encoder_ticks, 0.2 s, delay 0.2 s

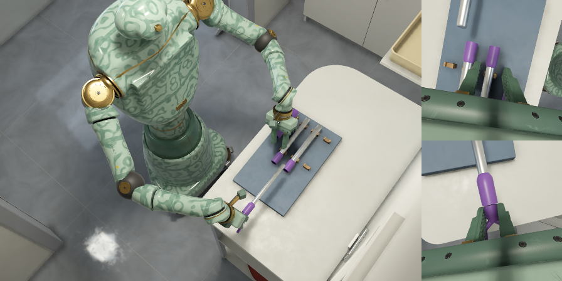R joints 66 30 -58 66 101 -87 136, 612 -180 933, 18 39 -91, 98 5 21, 20. L joints 47 31 -45 96 85 -91 159, 532 128 927, 26 -41 -87, -96 -6 -26, 38. Torso joints 369. Base. Camera 947 -492 2503, -35 26 -90, 74 67 -9
2794,2385,1390,2800,3195,1060,3600,20,2577,2404,1542,3137,3012,1007,3861,38,369,0,0,2048

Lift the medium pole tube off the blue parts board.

2793,2402,1400,2785,3211,1053,3570,0,2564,2391,1538,3114,2986,1033,3837,38,369,0,0,2048
